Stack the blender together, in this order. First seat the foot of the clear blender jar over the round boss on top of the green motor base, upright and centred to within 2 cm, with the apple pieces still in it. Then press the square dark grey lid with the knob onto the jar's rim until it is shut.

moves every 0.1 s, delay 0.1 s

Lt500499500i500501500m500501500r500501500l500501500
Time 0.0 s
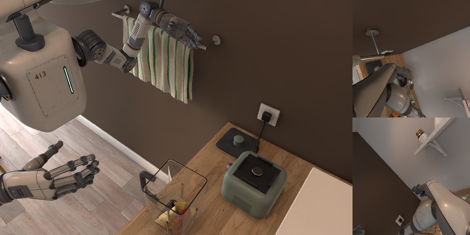C542 R445614348558506581581481444096t515488623i521606624m504606625r487607622l472604602e367668358 L509608478516497401410458486096t515512623i521394624m504394625r487393622l472396602e444658520

L501499495500502498500t500489501i500512501m500512500r500512500l500509505
L502497488501504494500t500488501i500514501r500512500l500508504
L503495480501507491500t500486501i500513500m500512500r500512500
L505494473502509488500t500487500i500512500m500512500r500512500l501511503
L505493470502510486500t500488500i500512500m500512500r500512500l500513502
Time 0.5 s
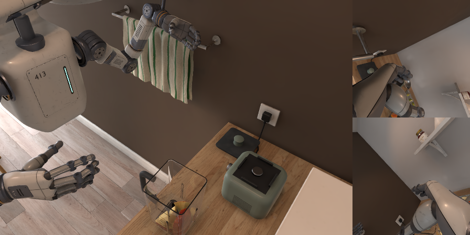C542 R445614348558506581581481444096t515488623i521606624m504606625r487607622l472604602e367668358 L510607470506498400405470495068t515495625i521413625m504410625r488410622l473409609e447659519

L505492469502511486500t500488500i500512500m500512500r500512500l500512501
L505493468502511485500t500491500i500505500m500507500r500506500
L504494468502511485500t500497500i500504500m500505500r500505500l500501499
L503494469502511486500t500498500m500504500r500504500l500501499
L503495469502510486500t500498500i500503500m500502500
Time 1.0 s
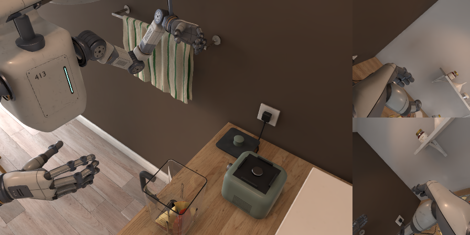C542 R445614348558506581581481444096t515488623i521606624m504606625r487607622l472604602e367668358 L512603452484503401401497516045t515483625i521424625m504423625r488423622l473421609e456657515

L502497469502510486500t501488498i500507499m500504499
L502498470502511485500t500495500i500502500m500502500
L501500470501511485500t500502500i500498500m499500500
L499501470501511486500m500499501
L498502470502510486500m500499500
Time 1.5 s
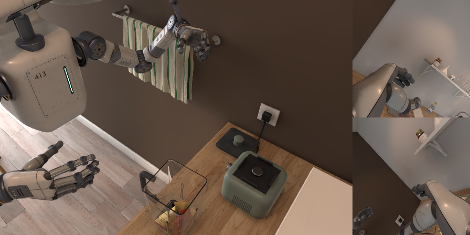C542 R445614348558506581581481444096t515488623i521606624m504606625r487607622l472604602e367668358 L512603435466513407410523536040t515480624i521426625m504425625r488424622l473422609e466654511

L498503471502510485500i500499500
L498504471502511485500
L498505473502511486500
L497507473502510486500
L497509474502510486500
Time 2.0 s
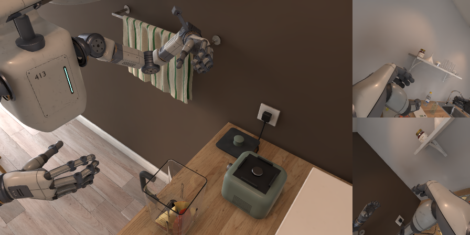C542 R445614348558506581581481444096t515488623i521606624m504606625r487607622l472604602e367668358 L510606419453528416429544554041t515481624i521425625m504425625r488424622l473422609e476651502

L497509475502511485500
L497510476502511485500
L497511476502510485500
L497512478502510486500
L497513479502510486500
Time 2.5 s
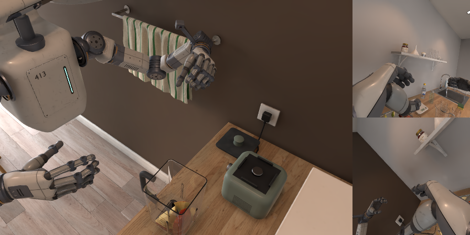C542 R445614348558506581581481444096t515488623i521606624m504606625r487607622l472604602e367668358 L507613406447545428456558569041t515481624i521425625m504425625r488424622l473422609e483649488

L498515479501511485500
L498515481501511485500
L498516482502510486500
L499516483502510486500
L500516483502510485500
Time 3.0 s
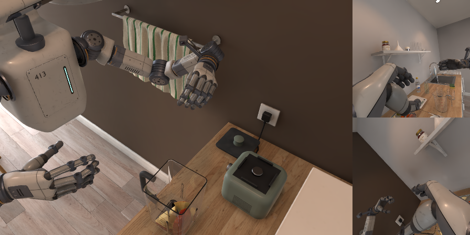C542 R445614348558506581581481444096t515488623i521606624m504606625r487607622l472604602e367668358 L506622396448562441489564576041t515481624i521425625m504425625r488424622l473422609e487645475

L501517484502511485500
L501518485502511486500
L502518486502510485500
L503518487502510485500
L504518488502511486500
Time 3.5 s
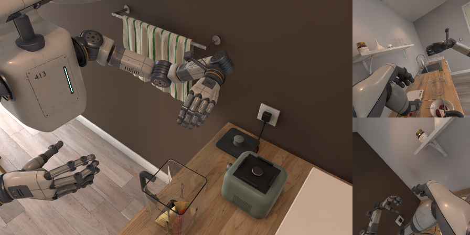C542 R445614348558506581581481444096t515488623i521606624m504606625r487607622l472604602e367668358 L507632389456577454523559577041t515481624i521425625m504425625r488424622l473422609e490639463

L504519488502511485500
L504520488502510485500
L503518489502509486500
L503515491501508489500
L503511494501506492500
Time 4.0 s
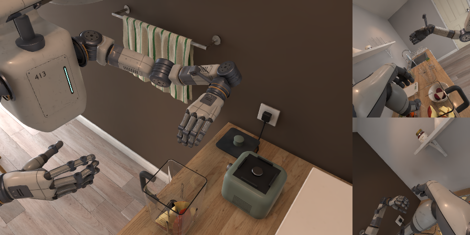C542 R445614348558506581581481444096t515488623i521606624m504606625r487607622l472604602e367668358 L510643383470588464551547572041t515481624i521425625m504425625r488424622l473422609e490631454

L501507496501504495500
hold
L500500500500500499500
hold
hold
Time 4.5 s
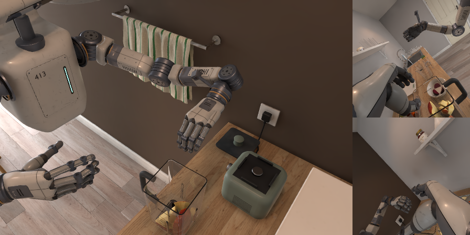C542 R445614348558506581581481444096t515488623i521606624m504606625r487607622l472604602e367668358 L510645382473590466556543571041t515481624i521425625m504425625r488424622l473422609e490630452

R500503500 L500503500
R500510500e500509500 L500510500e500509500
R500518500e500518500 L500517500e500517500
R500522500e500522500 L500522500e500521500
R500522500e500521501 L500522500e500521500
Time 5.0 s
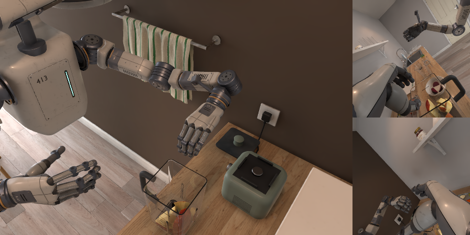C542 R445622348558506581581481444096t515488623i521606624m504606625r487607622l472604602e367674359 L510652382473590466556544571041t515481624i521425625m504425625r488424622l473422609e490636452

R500518500e500519500 L500519500e500519500
R500511500e501514497 L500511500e501513499
R500504500
hold
L500500500
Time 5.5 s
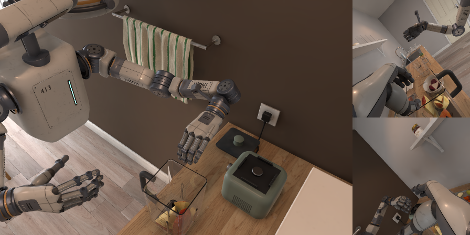C542 R445627348558506581581481444096t515488623i521606624m504606625r487607622l472604602e367680358 L510657382473590466556544571041t515481624i521425625m504425625r488424622l473422609e490642452

hold
hold
L500513501t500495500i500504500m500505500r500505500l500506500
L499527502
L500538503i500505500m500505500r500505500l500506500
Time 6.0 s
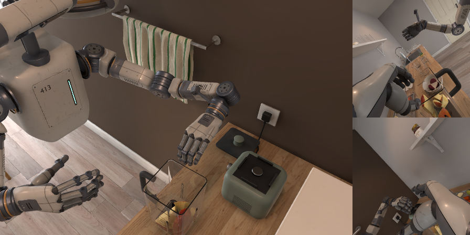C542 R445627348558506581581481444096t515488623i521606624m504606625r487607622l472604602e367680358 L510663383473590466556544571034t515478624i521428625m504429625r488428622l473427609e489645453

L500541502t500497500i500504500m500505500r500505500l500505500
L500539501t500497500i500504500m500505500r500505500l500505500
L500534500t500497500i500504500m500505500r500505500l500505500
L500526499t500496500i500504500m500505500r500505500l500505500
L500519500500500500500t499496500i500504500m500505500r500505500l500504500
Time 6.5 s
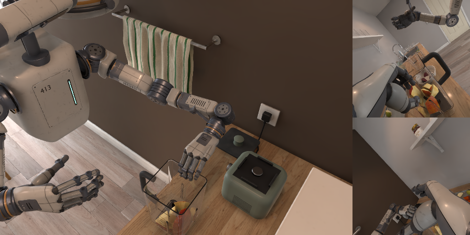C542 R445627348558506581581481444096t515488623i521606624m504606625r487607622l472604602e367680359 L510682383473590466556544571023t516473624i521434625m504436625r488436622l473435609e487652453

L500510500t499496500i500504500m500505500r500505500l500504500
Lt500496500i500502500m500505500r500505500l500499500
L501501501500500500500t500496500i500499500m500505500r500505500
Lt500496500m500505500r500505500
Lt500496500m500503500r500506500
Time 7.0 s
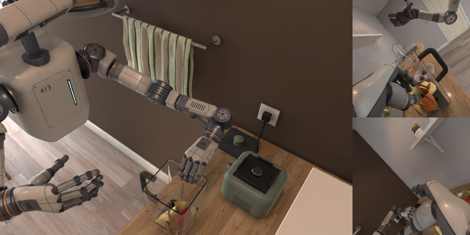C542 R445627348558506581581481444096t515488623i521606624m504606625r487607622l472604602e367680359 L510685383473590466556544570013t515467624i521435625m504443626r487443622l472435609e486653452

Lt500496500m500500499r500501499
Lt500496500
Lt500496500
Lt500496500
Lt500496500
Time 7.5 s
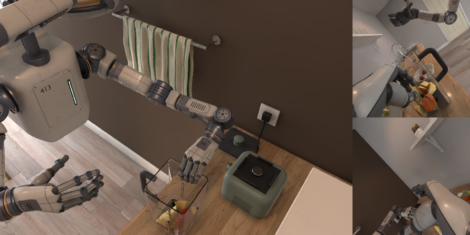C542 R445627348558506581581481444096t515488623i521606624m504606625r487607622l472604602e367680359 L510685384473590466556544570007t515461624i521435625m504443625r487443621l472435609e486653452

Lt500496500
Lt501491496i500505498m500502499
Lt502481492i500511497m500505498r500502499
Lt503473486i499515495m501508496r501504498l500501500
Lt503475487i499510497r501505498
Lt503475487
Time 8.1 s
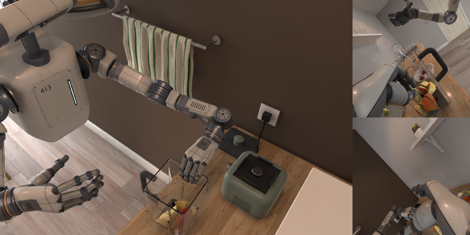C542 R445627348558506581581481444096t515488623i521606624m504606625r487607622l472604602e367680358 L510685384473590466556543571000t516457624i521442623m504444625r487444621l472435609e486653452

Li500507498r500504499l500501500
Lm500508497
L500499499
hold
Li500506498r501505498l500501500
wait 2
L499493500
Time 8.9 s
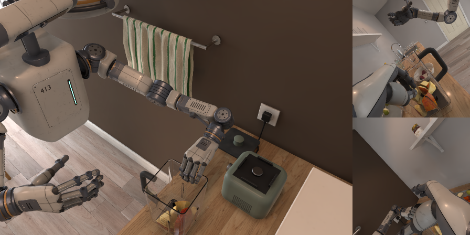C542 R445627348558506581581481444096t515488623i521606624m504606625r487607622l472604602e367680359 L510685383473590467556543571000t516457623i521442623m504445625r488445621l472437609e486652452

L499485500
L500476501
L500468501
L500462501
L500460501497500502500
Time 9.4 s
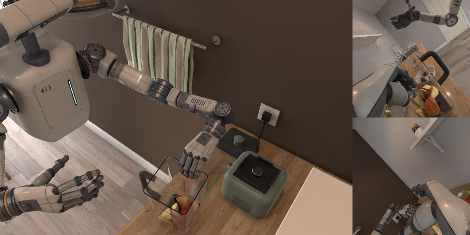C542 R445627348558506581581481444096t515488623i521606624m504606625r487607622l472604602e367680358 L510677383474591468556542571000t516458623i521441623m504446625r488446621l472437609e487651453

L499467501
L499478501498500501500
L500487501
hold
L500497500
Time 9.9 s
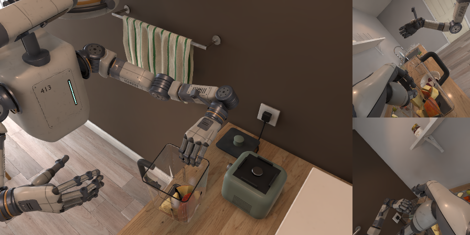C542 R445627348558506581581481444096t515488623i521606624m504606625r487607622l472604602e367680358 L510663384473590467556543571000t516458623i521441623m504446625r488446621l472437609e489646453

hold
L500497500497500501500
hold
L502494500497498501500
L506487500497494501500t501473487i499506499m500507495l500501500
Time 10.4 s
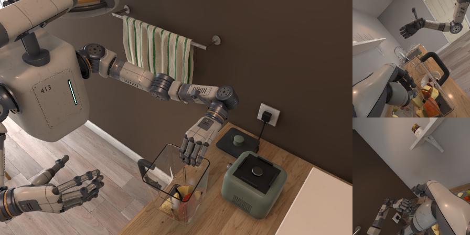C542 R445627348558506581581481444096t515488623i521606624m504606625r487607622l472604602e367680359 L510663383473590466556543571000t516458623i521441623m504446625r488446621l472437609e489646453

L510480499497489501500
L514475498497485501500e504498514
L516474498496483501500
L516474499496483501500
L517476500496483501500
